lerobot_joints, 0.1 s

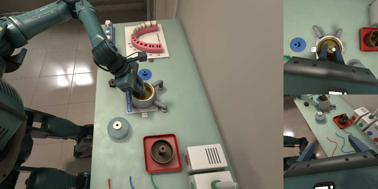R joints -11 43 42 144 -83 90 -39, 315 -258 162, 49 63 -60, 87 -41 28, 110. L joints 87 43 -88 114 -119 75 62, 512 126 93, 51 -11 -85, -22 -98 0, 20. Torso joints 363. Base. Camera 490 -208 609, 3 51 -86, 100 -9 -2
{"right_j1.pos": -11.2, "right_j2.pos": 43.3, "right_j3.pos": 42.3, "right_j4.pos": 143.6, "right_j5.pos": -83.3, "right_j6.pos": 90.0, "right_j7.pos": -38.7, "right_grip.pos": 100, "left_j1.pos": 87.3, "left_j2.pos": 43.1, "left_j3.pos": -88.4, "left_j4.pos": 114.2, "left_j5.pos": -119.5, "left_j6.pos": 74.8, "left_j7.pos": 62.1, "left_grip.pos": 19, "t1.pos": 363.4, "forward.pos": 0.0, "left.pos": 0.0, "turn_left.pos": 0.0}

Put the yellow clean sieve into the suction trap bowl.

{"right_j1.pos": -11.2, "right_j2.pos": 43.3, "right_j3.pos": 42.3, "right_j4.pos": 143.6, "right_j5.pos": -83.3, "right_j6.pos": 90.0, "right_j7.pos": -38.8, "right_grip.pos": 100, "left_j1.pos": 86.1, "left_j2.pos": 43.3, "left_j3.pos": -89.0, "left_j4.pos": 114.1, "left_j5.pos": -120.9, "left_j6.pos": 73.6, "left_j7.pos": 61.9, "left_grip.pos": 0, "t1.pos": 363.4, "forward.pos": 0.0, "left.pos": 0.0, "turn_left.pos": 0.0}
